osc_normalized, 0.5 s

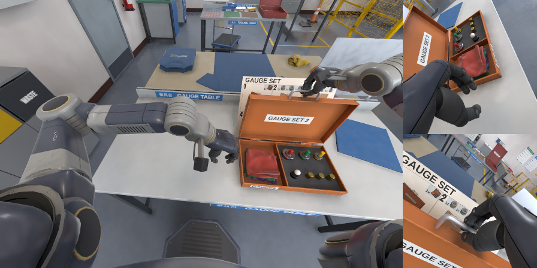R 587 -347 284, 29 0 -96, 96 0 29, 0, tips 15 39 124, 23 53 125, 6 51 124, -10 43 56, -22 41 51. L 337 -45 178, 0 0 -100, -25 97 0, 26, tips 15 -26 124, 24 -67 125, 6 -68 125, -10 -40 66, -22 -39 60. Base. Head 5 52. Camera 109 4 605, 61 6 -79, 9 -100 0

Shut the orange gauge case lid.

[-0.217, 0.005, 0.014, -0.002, -0.066, -0.002, 1.00, 0.000, 0.000, 0.000, 0.000, 0.000, 0.000, 0.000, 0.000, 0.000, 0.000, 0.000, 0.000, 0.000, 0.000, 0.000, -0.002, 0.000, 0.000, 0.000, 0.000, 0.000, 0.45, 0.000, 0.000, 0.000, 0.000, 0.000, 0.000, 0.000, 0.000, 0.000, 0.000, 0.000, 0.000, 0.000, 0.000, 0.000, 0.000, 0.000, 0.000, 0.000, 0.000]
